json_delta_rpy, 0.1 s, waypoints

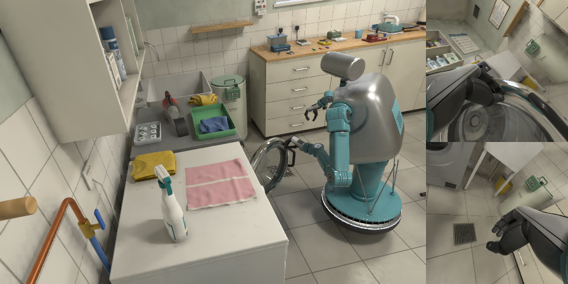R 457 -302 570, -2 0 -100, 100 0 -2, 24, tips 15 27 125, 21 66 125, 4 66 125. L 472 122 571, 70 -12 -70, -69 12 -71, 0, tips 15 -42 124, 22 -52 125, 4 -49 125. Base. Camera -31 1510 1555, 53 -66 -53, -81 -58 -10

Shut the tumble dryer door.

{"right": {"position": {"x": 0.0, "y": 0.1, "z": -0.1}, "rotation": {"roll": -0.2, "pitch": -0.4, "yaw": 0.0}, "thumb": {"thumb_x": -0.2, "thumb_y": -1.1, "thumb_z": 0.3}, "index": {"index_x": 0.0, "index_y": 0.2, "index_z": 0.0}, "middle": {"middle_x": 0.2, "middle_y": 0.4, "middle_z": 0.2}}, "left": {"position": {"x": 40.4, "y": -13.0, "z": 0.0}, "rotation": {"roll": 0.1, "pitch": -0.2, "yaw": -2.0}, "thumb": {"thumb_x": 0.8, "thumb_y": -2.4, "thumb_z": -1.2}, "index": {"index_x": -0.8, "index_y": 3.0, "index_z": -0.9}, "middle": {"middle_x": 0.2, "middle_y": -0.1, "middle_z": -0.3}}, "base": {"forward": -0.2, "left": 0.2, "turn_left": 0.0}}
